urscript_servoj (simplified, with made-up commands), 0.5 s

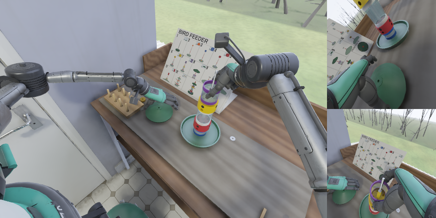R joints 90 32 -73 81 83 -62 44, 587 -7 1207, -12 44 -89, 97 25 -1, 51, tips 14 10 124, 23 76 125, 6 76 125, -10 43 56, -22 42 51. L joints 72 57 -85 92 84 -42 -13, 544 204 973, 5 2 -100, -71 71 -2, 96, tips 15 36 106, 21 -129 107, 4 -131 108, -13 -130 104, -31 -125 83. Torso joints 364. Base. Camera 200 -159 1538, 48 47 -74, 69 -73 -1
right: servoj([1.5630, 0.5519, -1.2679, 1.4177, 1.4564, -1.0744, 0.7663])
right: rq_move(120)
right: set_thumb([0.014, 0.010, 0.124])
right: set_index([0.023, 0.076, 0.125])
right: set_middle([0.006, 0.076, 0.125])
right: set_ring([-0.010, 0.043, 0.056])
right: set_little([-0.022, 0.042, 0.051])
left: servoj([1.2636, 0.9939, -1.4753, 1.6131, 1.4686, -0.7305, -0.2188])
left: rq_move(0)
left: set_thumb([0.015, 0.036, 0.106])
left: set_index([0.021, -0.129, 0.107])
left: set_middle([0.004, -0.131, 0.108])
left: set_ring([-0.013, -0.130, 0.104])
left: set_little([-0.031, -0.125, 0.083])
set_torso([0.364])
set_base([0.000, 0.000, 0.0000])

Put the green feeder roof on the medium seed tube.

right: servoj([1.5655, 0.5505, -1.2665, 1.4150, 1.4586, -1.0776, 0.7653])
right: rq_move(160)
right: set_thumb([0.017, 0.034, 0.121])
right: set_index([0.023, 0.064, 0.123])
right: set_middle([0.006, 0.065, 0.122])
right: set_little([-0.021, 0.041, 0.051])
left: set_thumb([0.015, 0.036, 0.107])
left: set_ring([-0.013, -0.131, 0.104])
set_base([0.000, 0.000, 0.0001])
